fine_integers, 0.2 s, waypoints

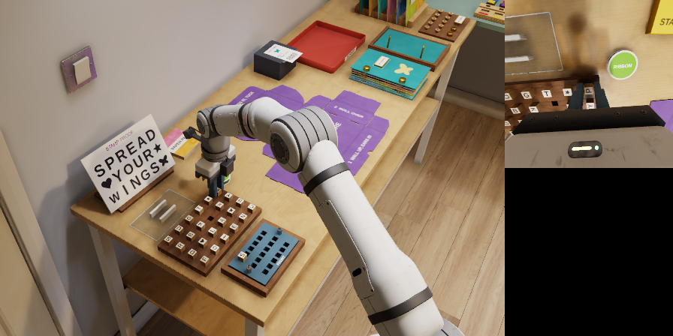R 674 -296 34, 0 1 -100, -1 -100 -1, 20. Base. Camera 99 466 993, 38 -63 -68, -84 -54 2
67373,-29554,3371,-31349,92,-59,1960,0,0,0

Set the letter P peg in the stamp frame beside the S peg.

67299,-29460,3330,-31351,86,-67,0,17,0,0
